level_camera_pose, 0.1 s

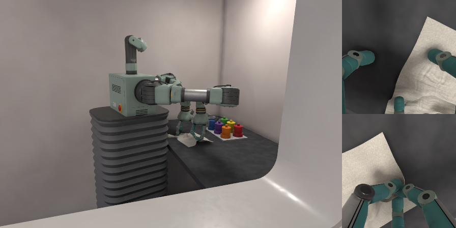R 181 475 1324, 4 99 -10, -63 -6 -78, 6, tips 0 -4 145, -6 5 144, -19 9 142. L 88 499 1523, -4 100 9, 99 5 -15, 92, tips 0 54 146, 41 -24 146, -54 -31 146. Base. Camera 1396, 0 24 97, 100 -1 0
R545619581504599490437494422006t500500500i500500500m500500500 L522625631496600509599505485092t500500500i500500500m500500500 B500500500

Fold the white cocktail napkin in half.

R545619581504599490437494422016t500520487i481480480m515493493 L523625632496599510599505486095t500503501i499501500m507503500
